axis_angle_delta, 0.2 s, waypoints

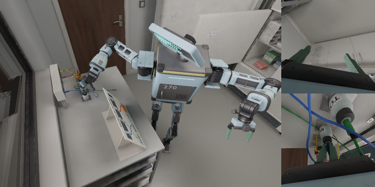R 12 -761 92, -30 -59 -75, 89 -45 0, 11. L 441 341 198, 42 -1 -91, 1 100 -1, 110. Base. Camera 939 -232 1031, -69 -3 -73, -9 100 5

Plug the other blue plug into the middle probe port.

right position: -0.1 0.0 -0.8; rotation: 0.98 -0.21 0.01 1.4; gripper: 0.0
left position: 0.0 -0.2 0.1; rotation: 0.95 -0.32 -0.01 0.1
base: 0.0 0.0 0.0
